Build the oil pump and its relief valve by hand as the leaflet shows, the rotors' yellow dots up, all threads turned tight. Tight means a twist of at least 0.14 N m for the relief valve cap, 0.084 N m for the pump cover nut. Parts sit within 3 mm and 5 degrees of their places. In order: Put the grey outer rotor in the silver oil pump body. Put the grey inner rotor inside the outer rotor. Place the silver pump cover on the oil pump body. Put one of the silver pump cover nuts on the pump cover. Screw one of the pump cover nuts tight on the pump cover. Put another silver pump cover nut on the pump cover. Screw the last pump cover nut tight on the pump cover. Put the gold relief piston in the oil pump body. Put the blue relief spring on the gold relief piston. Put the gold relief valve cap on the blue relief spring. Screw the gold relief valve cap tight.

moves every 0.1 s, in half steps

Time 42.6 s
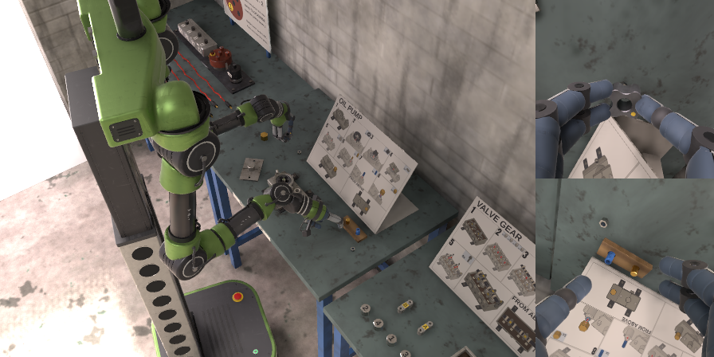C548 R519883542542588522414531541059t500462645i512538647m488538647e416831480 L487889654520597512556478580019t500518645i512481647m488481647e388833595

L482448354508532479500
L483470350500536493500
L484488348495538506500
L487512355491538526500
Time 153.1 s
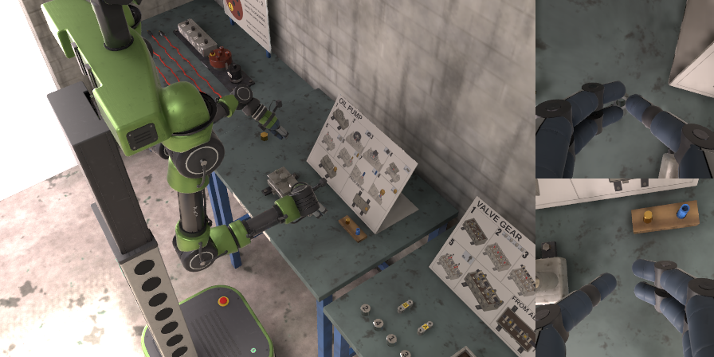C548 R510883561535588531553508416014t500484646i512515647m488515647e423833488 L483892656543588519565484426001t500510645i512492646m488492646e388834597

L566498475500514500500 B493495524
L565498475500514500500 B493495525
L565498476500514500500 B493495525
L565498476502514499500 B493495525
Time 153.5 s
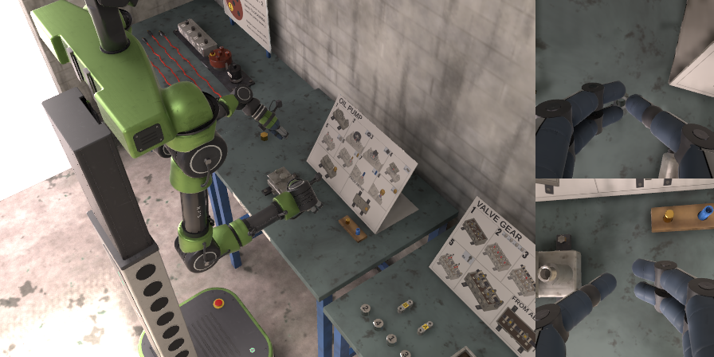C548 R507883566533588533559508420014t500484646i512515647m488515647e425833487 L483892656543589518565484425001t500510645i512492646m488492646e387833598

L564498475502514499500 B494495524
L563498475500512500500 B494495524
L564498476499512498500 B493495523
L561498477499512498500 B493496523
